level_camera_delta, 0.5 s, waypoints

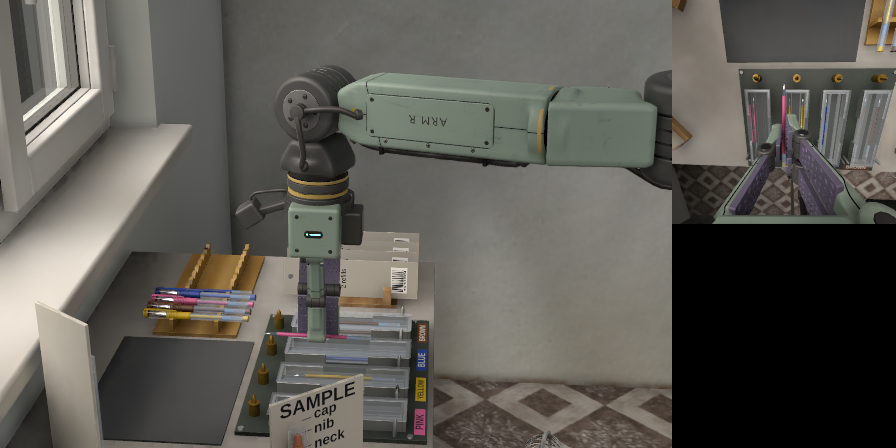R -21 547 1008, -1 100 -5, 9 5 99, 3. Base. Camera 633, 0 39 92, 100 0 0

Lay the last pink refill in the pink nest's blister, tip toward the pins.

R522546462505500499497
